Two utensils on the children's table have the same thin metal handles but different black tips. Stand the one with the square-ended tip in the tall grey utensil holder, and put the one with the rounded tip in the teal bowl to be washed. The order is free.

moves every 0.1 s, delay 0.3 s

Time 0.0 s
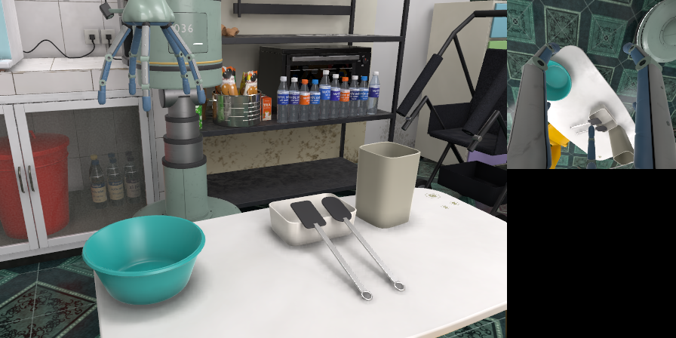C519 R450534461500600500592500539182t500400692i595469692m559581692r441581692l405469692e447422502

hold
R503500500499500500500t500506500i494502500m497495500r503495500l506502500
R508500500498499500500t500512500i489504500m493491500r507491500l511504500
R516500500496498499500t500511500i489503500m493491500r507491500l511503500
R525500500494497498500t500508500i490503500m494491500r506491500l510503500
R535499499491496498500t500505500i490503500m494491500r506491500l510503500
R543501502490495497500t500505500i490503500m494491500r506491500l510503500
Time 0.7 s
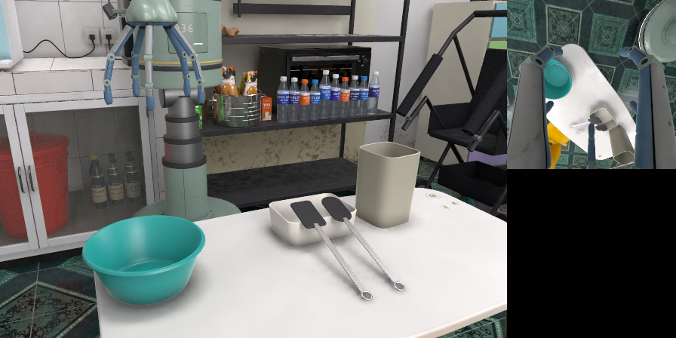C519 R452534461500600498592501540168t500410692i585472692m553573692r447573692l415472692e448421503

R549500501488494497500t500506500i490503500m494491500r506491500l510503500
R552500500487494497500t500508500i490503500m494491500r506491500l510503500
R553500500487494496500t500508500i490503500m494491500r506491500l510503500
R552501500487493496500t500509500i489503500m493491500r507491500l511503500
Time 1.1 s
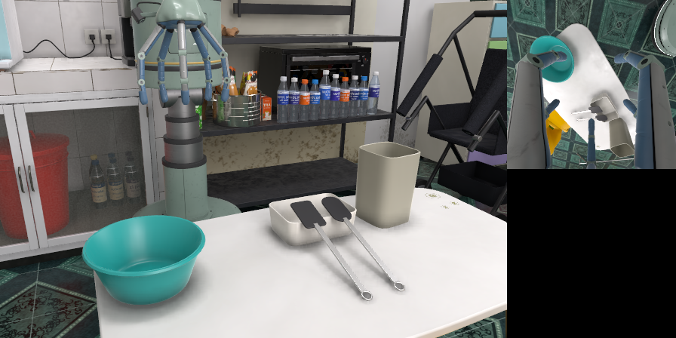C519 R468534461504599485589503546143t500418692i572476692m545561692r455561692l428476692e456418506

R551500501487493497500t500509500i489503500m493491500r507491500l511504500
R551497499486494496500t500509500i489504500m493491500r507491500l511504500
R542496500489495497500t500509500i489504500m493491500r507491500l511504500
R527496500492497498500t500510500i489504500m493490500r507490500l511504500
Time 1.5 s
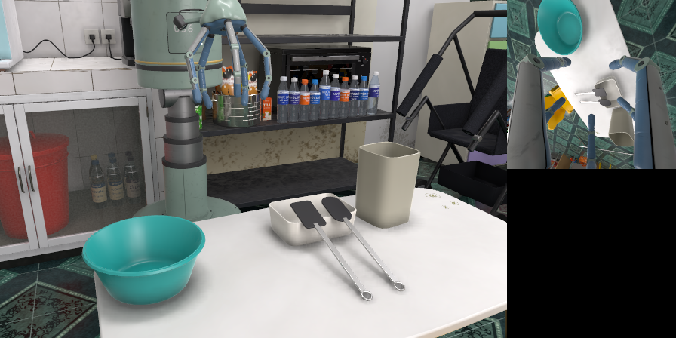C519 R491534459511594467584509553116t500430692i559481692m536550692r464550692l441481692e471417513

R519496498494497498500t500510500i495502500m497496500r503496500l505502500
R517497498495497498500t500510500i496501500m498497500r502497500l504501500
R517498499496498498500t500511500
R517498500496498498500t500512498i480507496m488483496r512483496l520507496
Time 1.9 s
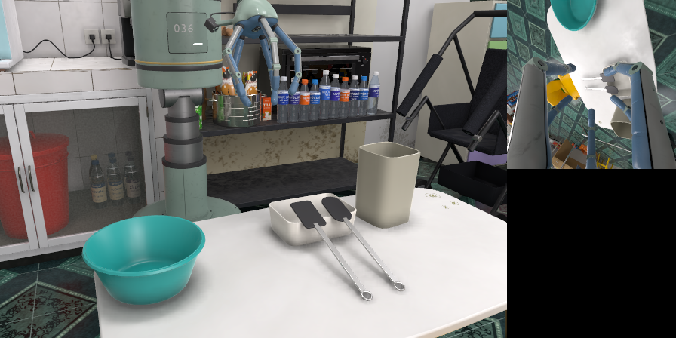C519 R507531458517587454581514556087t500443692i545486692m527537692r473537692l455486692e482419521

R522496500495497498500t500502500i499500500m499499500r501499500l501500500
R525495501493496498500t500500501
R522494501494497498500t500499500
R516495501496498497500t500501500e498506506
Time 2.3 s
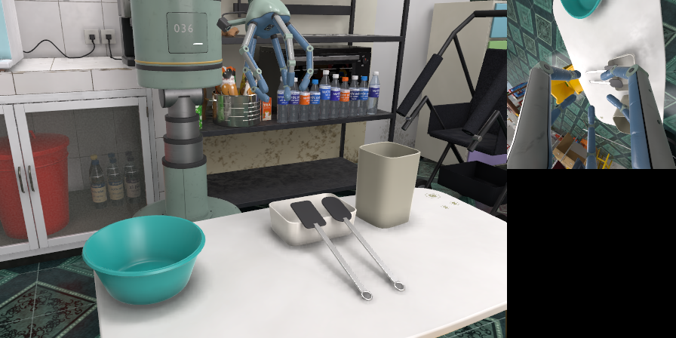C519 R515529458520584449580517558061t500458691i532490690m520527690r480528690l468490690e483422526

R507496498
hold
hold
hold
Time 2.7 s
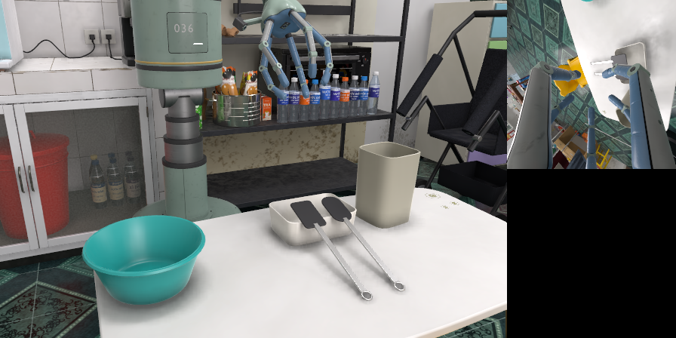C519 R524527458524579444578519560074t500457691i542486692m525535692r474535692l458486692e482426530

hold
R501504500e499505501
R501509501e499511501
R500515501e500515501
R499518499e500518500
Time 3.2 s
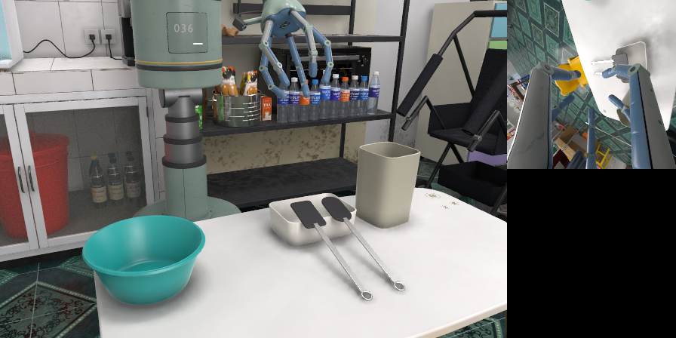C519 R523526458524579444578519560075t500457692i542486692m525535692r474535692l458486692e482426530

R499523499e499523500
R499527500e497528499
R500529500e495531499
R500527500e496529499
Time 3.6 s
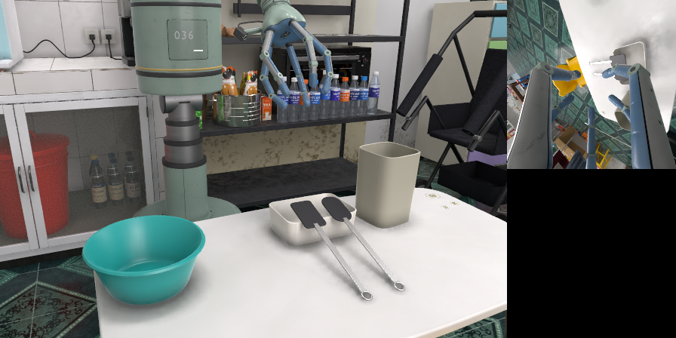C519 R524532458525579444578519560075t500457692i542486692m525535692r474535692l458486692e481432530

R500524500e500524500
R500523500e500523500
R500523500e500523500
R500522500e500523501
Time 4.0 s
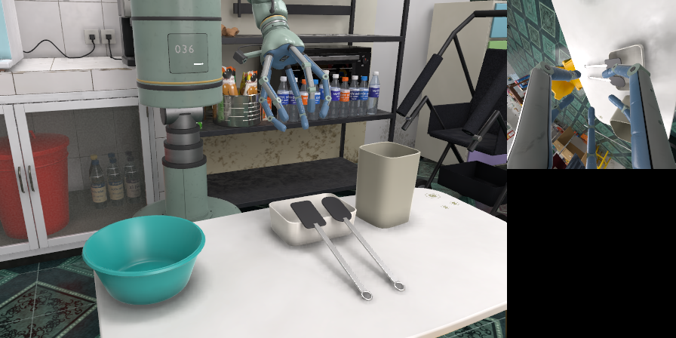C519 R524544458524579444578519560075t500457692i542486692m526535692r474535692l458486692e480445530

R501522500e501522501
R500522500e501522501
R500523500e500524500
R500523500e500523501
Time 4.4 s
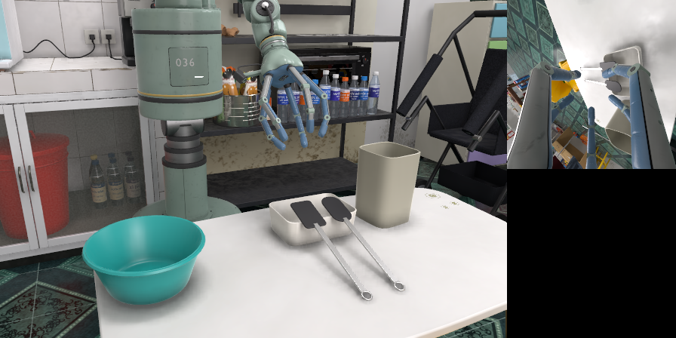C519 R524554458524579444578519560075t500457692i542486692m526535692r474535692l458486692e480455530

R500523500e501523501
R500523500e500524500
R500523500e499524500
R500523500e500523501
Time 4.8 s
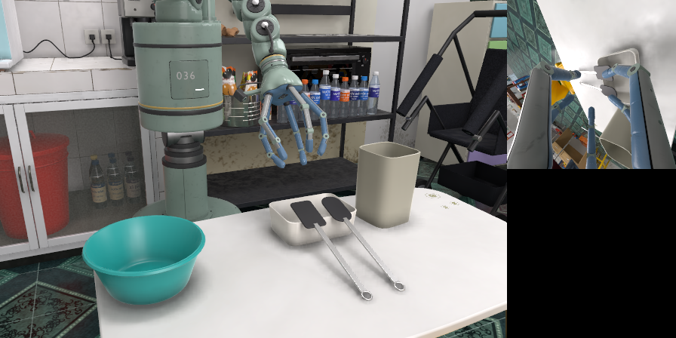C519 R524564458524579444578519560075t500457692i542486692m526535692r474535692l458486692e480465530

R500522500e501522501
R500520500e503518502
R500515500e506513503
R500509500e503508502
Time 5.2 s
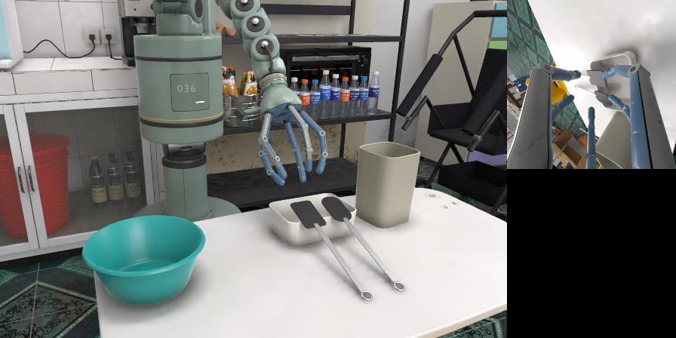C519 R524574458524579444578519560075t500457692i542486692m526535692r474535692l458486692e480475530

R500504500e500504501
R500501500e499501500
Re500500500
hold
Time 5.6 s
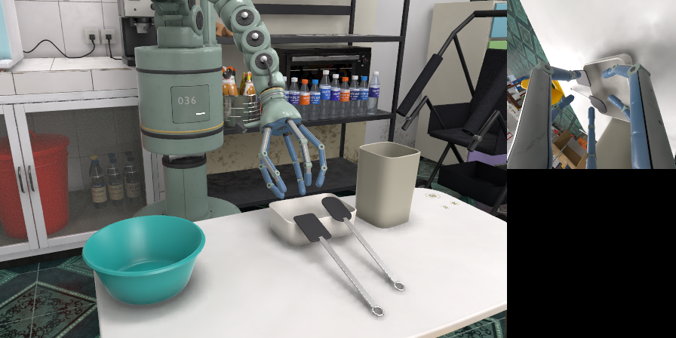C519 R524581458525579444578518560075t500457692i542486692m526535692r474535692l458486692e481481530

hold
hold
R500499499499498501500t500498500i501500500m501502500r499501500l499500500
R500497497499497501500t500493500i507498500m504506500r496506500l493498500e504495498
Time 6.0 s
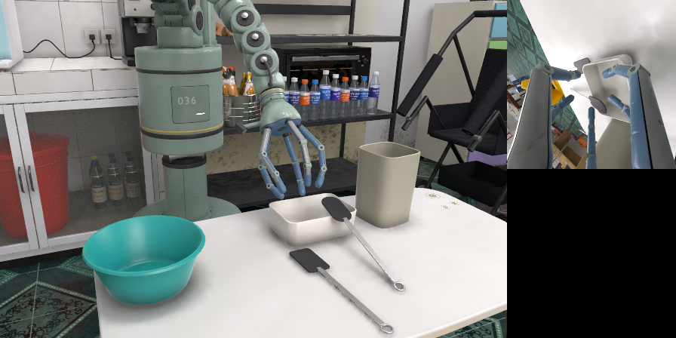C519 R524581458524579444578519560075t500457692i542486692m526535692r474535692l458486692e481481530

R501495494498494501500t500487500i512496500m507510500r493510500l488496500e506492495
R502493492498492501500t500484500i515495500m509513500r490513500l485495500
R500492490497490501500t500484500i516495500m510514500r490514500l484495500
R501491488497488502500t500484500i516495500m510514500r490514500l484495500
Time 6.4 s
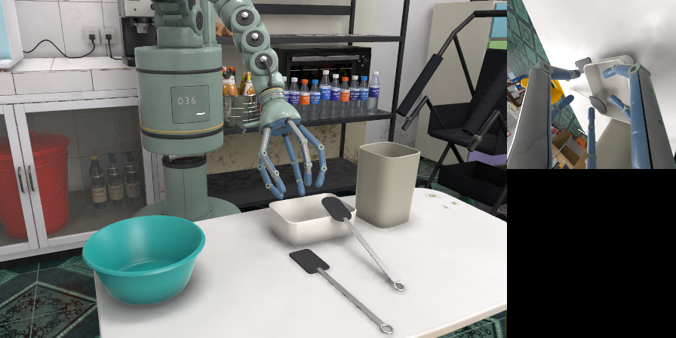C519 R523580457525579444576520562080t500453692i544486692m527537692r473537692l456486692e482480530

R500489486497487502500t500484500i516495500m510514500r490514500l484495500
R502489488497487502500t500484499i516495499m510513499r490513499l484495499
R500490488496488501500t500484499i516495499m510513499r490513499l484495499
R502490487496488501500t500486501i516495500m510513500r490513500l484495500
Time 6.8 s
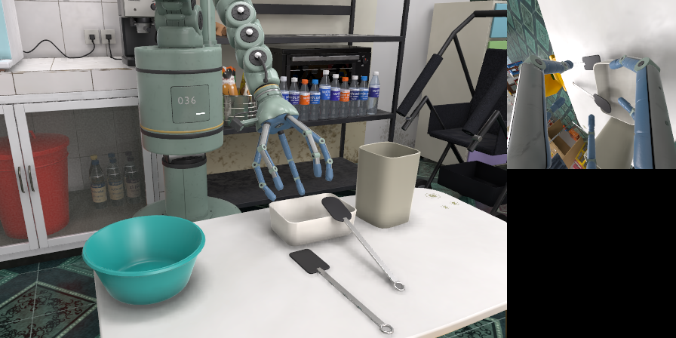C519 R524577453532577444566524571124t500431692i564479692m540555692r460555692l436479692e482476525

R501491486495490501500t500486500i515495500m509512500r491512500l485495500
R502494486495491501500
R501496483494493501500t500495500i503499500m502503500r498503500l497499500
R502499482493495500500
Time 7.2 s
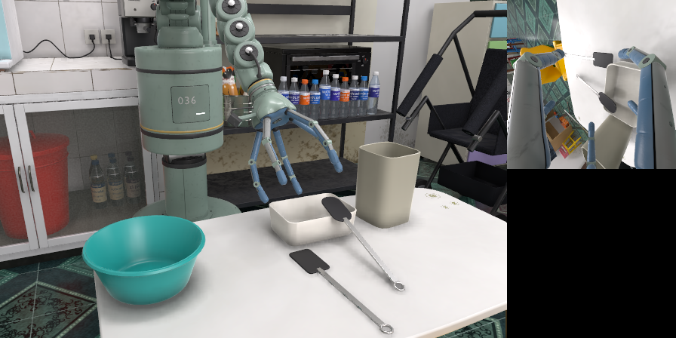C519 R525572447541575447551529581170t500409692i587472691m554574691r446574691l413472691e479472518

R501500481492497499500
R502500481491497498500
R503499481491497498500
R503501482491497498500
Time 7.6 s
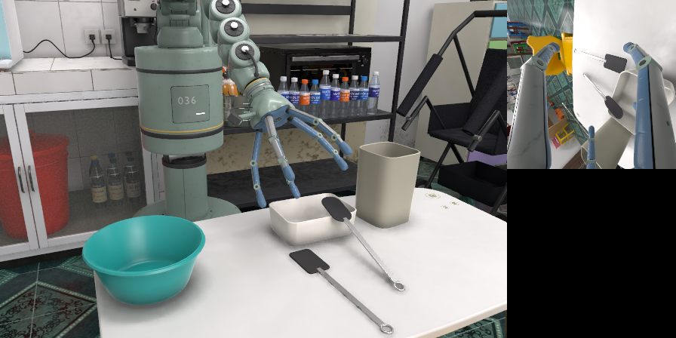C519 R526570441546571446541537583182t500399692i596469691m559581691r441581691l404469691e475475515

R503500481491498498500
R503500483491498498500
R504502484491498498500
R502504484491498498500
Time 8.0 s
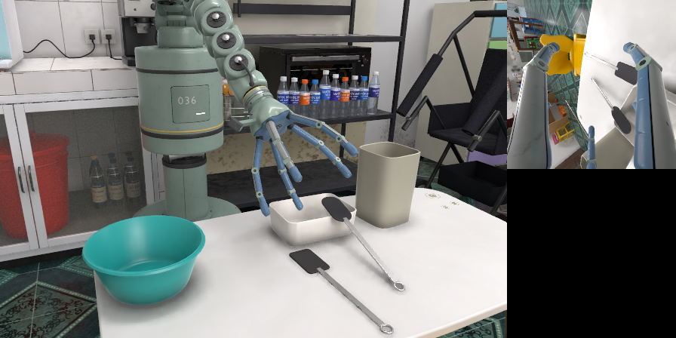C519 R528570432549563440538547580182t500399692i596469691m559581692r441581692l404469691e469484513

R502507485492499499500
R502509486492499499500
R502510487492499499500
R502510487492500499500
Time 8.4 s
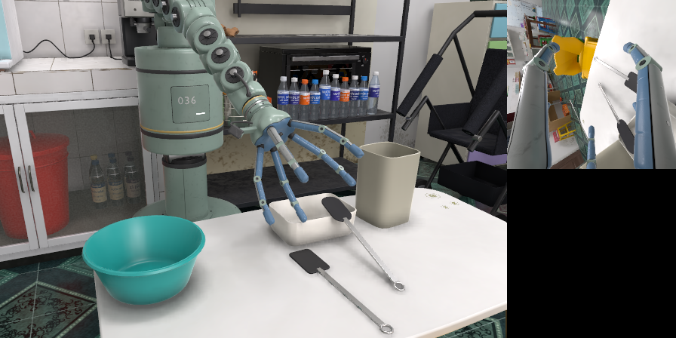C519 R529570425552555435536555575182t500399692i596469691m559581692r441581692l404469691e463497512

R504510491493500499500
R503507491493500499500
R501506493495500499500
R501503495496501499500e505507499
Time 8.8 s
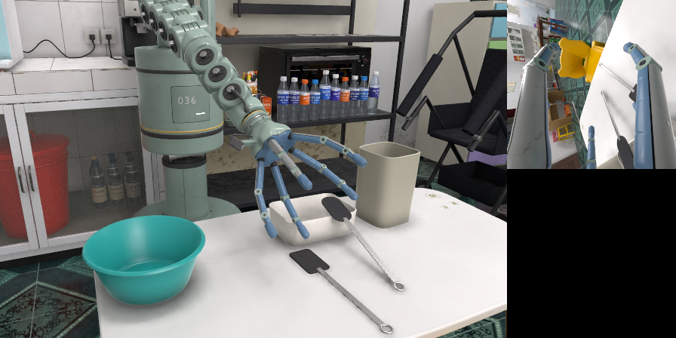C519 R530574419553548430535563570182t500399692i596469691m559581692r441581692l404469691e462510511

Re503502500
hold
hold
hold
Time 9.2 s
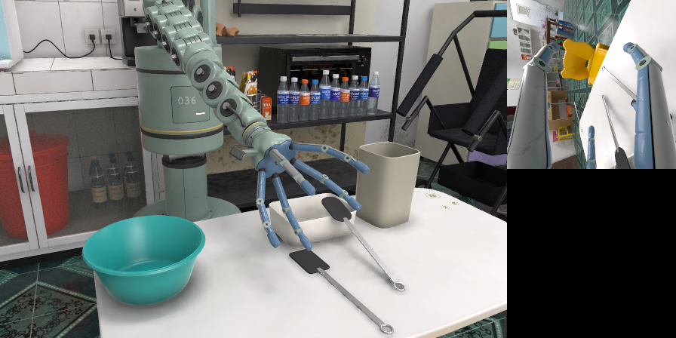C519 R530576416554543427535567565182t500399692i596469691m559581692r441581692l404469691e463515511

R500505500
R500510500
R500514500
R500516500
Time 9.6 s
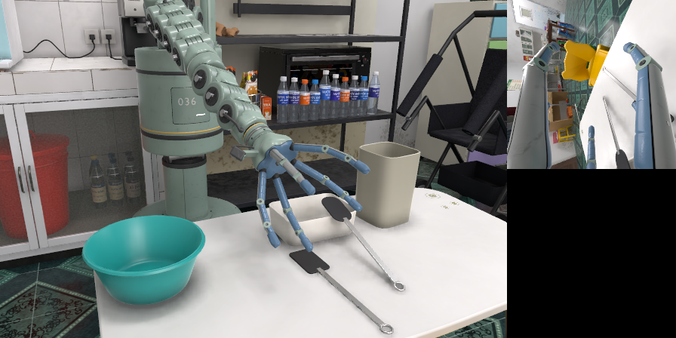C519 R530576416553542427536568565182t500399692i596469691m559581692r441581692l404469691e464515511

R499515499500500500500
R499511499
R500506499
R501504500e505503501
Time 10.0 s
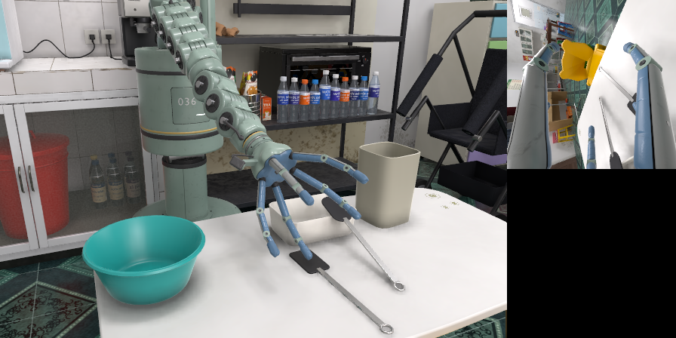C519 R530581416553542427535567565182t500399692i596469691m559581692r441581692l404469691e466518511

R501503499m503504498e505502501
Re502503501
R500502499m505506497
Rm506508497
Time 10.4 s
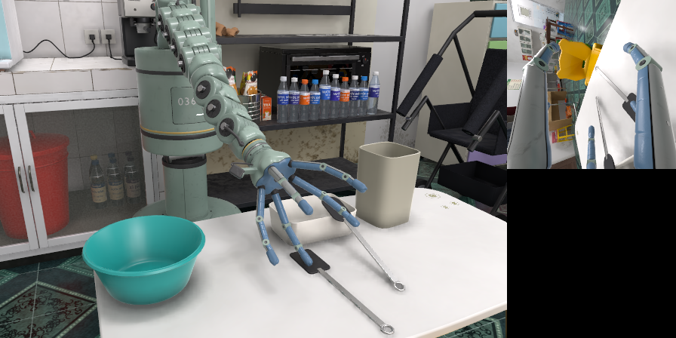C519 R530584416554542427535567565182t500399692i596469691m556577693r441581692l404469691e467520510

hold
R498502499m507509496
R494502498m507510496
R489503496m508510495
R485503495m508511495
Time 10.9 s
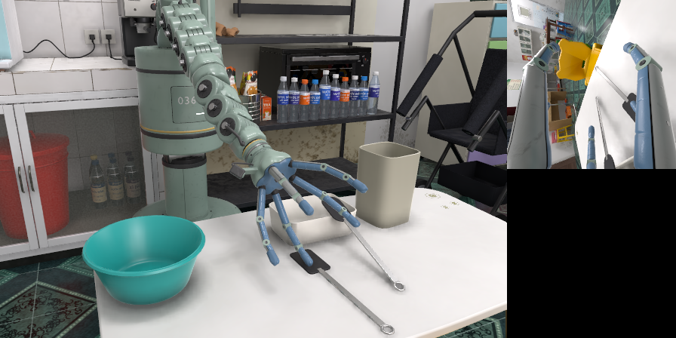C519 R530584416553543427535567565182t500399692i596469691m556577693r441581692l404469691e468520510

R482503494m508511495
R481503494m509512494
R481504495m509513494
R481504497
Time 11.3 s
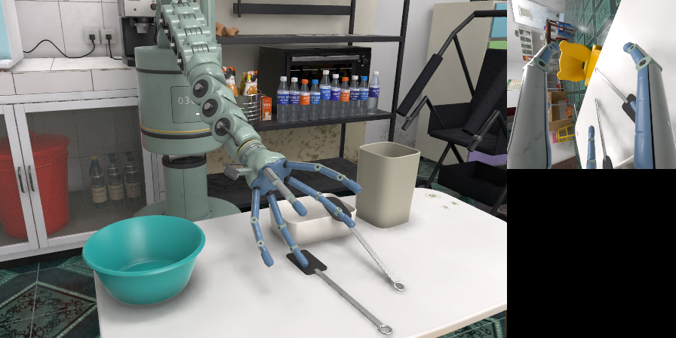C519 R527584414554542427536567565182t500399692i596469691m556577693r441581692l404469691e466519510

R482504502499500500500m510514493
R482504507m510514493
R482504513m511515493
R484504520m512517492
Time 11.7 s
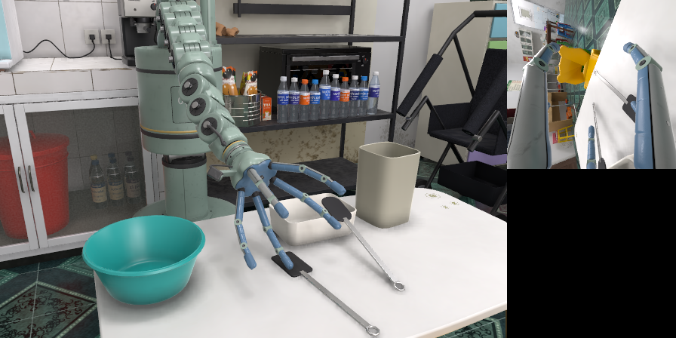C519 R520584412554542427536567565182t500399692i596469691m557578693r441581692l404469691e462518508

R486504526
R486504528501500501500m513517491
R487504529
R488504530m513518491
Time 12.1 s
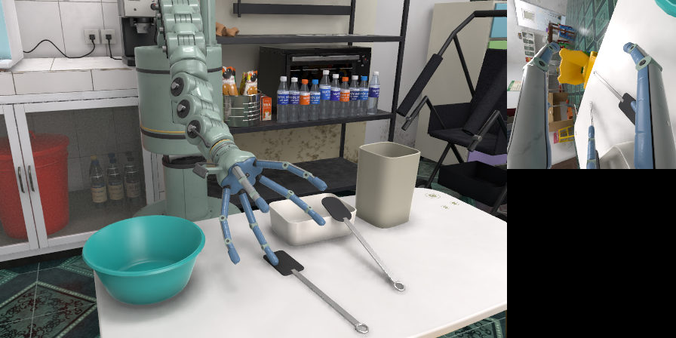C519 R513584418554540426537568564182t500399692i596469691m556578693r441581692l405469691e459512508

R488505530m511515492
R487504530m507510495
R487504529m508511494
R486504529
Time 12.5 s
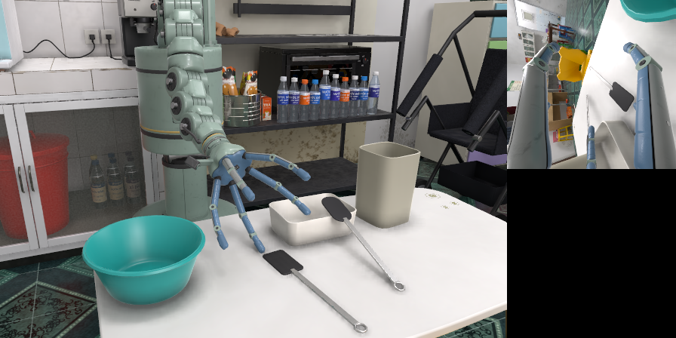C519 R507584430553541426537568563182t500399692i596469691m560582691r441581692l405469692e458505510

R486504529
R484503528m508511494
R484503527
R484503527
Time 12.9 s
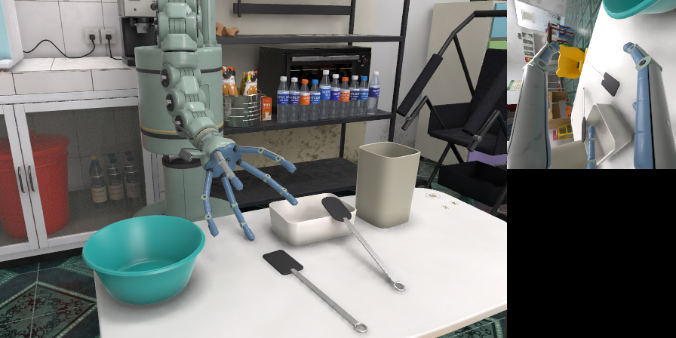C519 R502584442553541426537568564182t500399692i596469691m559581691r441581692l405469692e454501513

R485503527
R486503526m508511495
R487503523
R489503519
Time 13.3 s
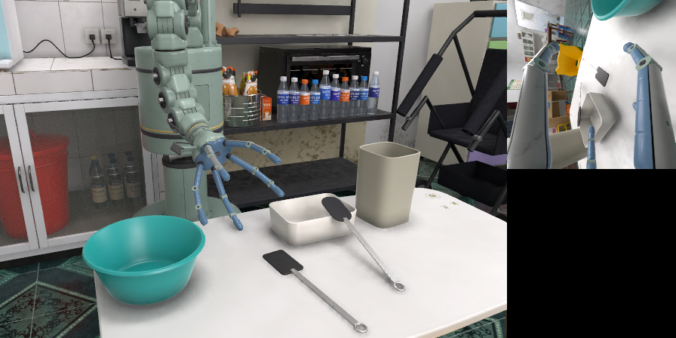C519 R495584454553541426537568564182t500399692i596469691m559581691r441581692l405469692e447500516

R491503517
R492503514
R494503510
R496503506
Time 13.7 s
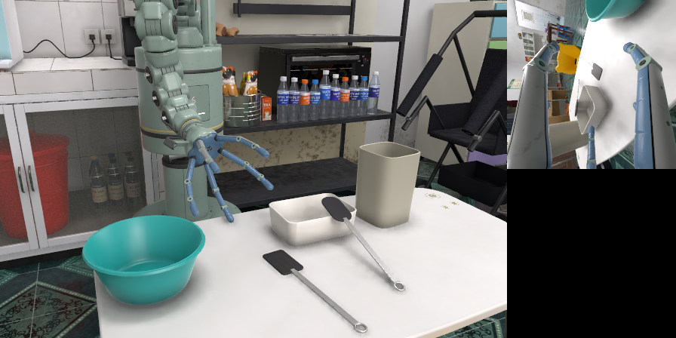C519 R490584463553541426537568564182t500399692i596469691m559581691r441581692l405469692e440500518

R497503504
hold
hold
hold
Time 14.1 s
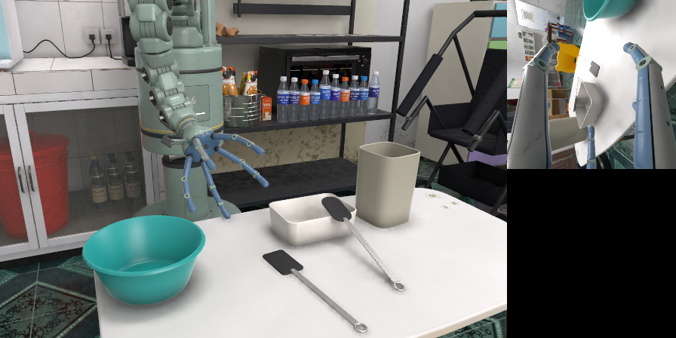C519 R488584467553541426537568564182t500399692i596469691m559581692r441581692l405469692e437501520

R500499499t500506500i494502500m500499499r503495500l505502500
R500496497502501500500t500512499i489504500m495493499r507491500l511503500
R502491491504502499500t500511499i489503500m493490500r507491500l511503500
R504489485505502498500t500508500i490503500m493490501r506491500l510503500
R507493476508504497500t500506500i489503500m493490500r506491500l511503500
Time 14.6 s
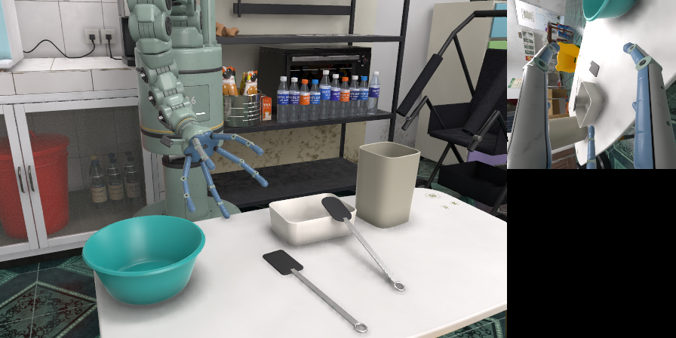C519 R487584468553541426536567564182t500402692i593470692m559581691r442579692l407470692e436500520

R510498469511505495500t500505500i490503500m493490500r506491500l510503500
R512505464513506494500t500506500i490503500m493491500r506491500l510503500
R513511462514507495500t500507500i496501500m497496500r502497500l504501500
R517513461513508495500t500508500i496501500m497496500r502497500l504501500
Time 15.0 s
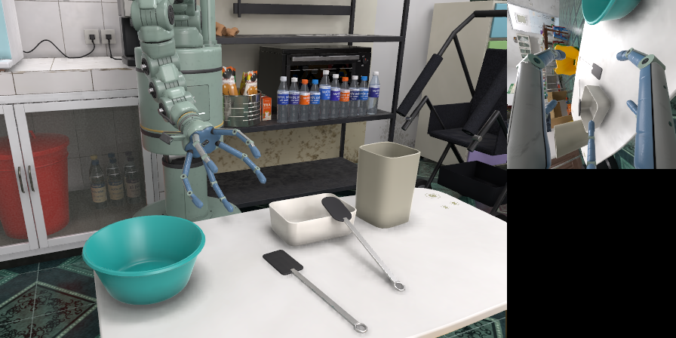C519 R489581461552545428541561568154t500416692i578475692m549567692r452566692l422475692e440494518

R518512461512508496500t500503500i499500500m499499500r501499500l501500500
R520510462511507496500t500509501i481506500m488484500r512483500l519506500
R522509465510506497500t500501500i499500500m499499500r501499500l501500500
R522508469508505498500t500503500i498501500m499498500r501499500l502501500
